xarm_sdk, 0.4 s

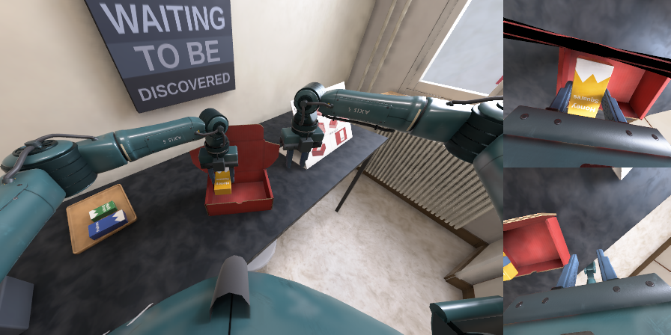R 513 -185 160, 1 -1 -100, 3 -100 1, 35. L 516 56 103, 0 0 -100, 2 -100 0, 51. Base. Camera 112 -7 516, 74 -6 -67, -9 -100 0
right.set_servo_cartesian([513.3, -185.3, 159.8, 179.4, -0.5, 1.8])
right.set_gripper_position(271)
left.set_servo_cartesian([515.9, 55.9, 102.8, 179.9, 0.2, 1.0])
left.set_gripper_position(396)
base.move(0.0, 0.0, 0.0)

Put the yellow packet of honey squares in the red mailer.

right.set_servo_cartesian([513.2, -185.8, 159.2, 179.4, -0.4, 1.8])
left.set_servo_cartesian([516.1, 56.6, 80.6, 179.9, 0.2, 1.2])
left.set_gripper_position(314)
base.move(0.0, -0.1, 0.0)
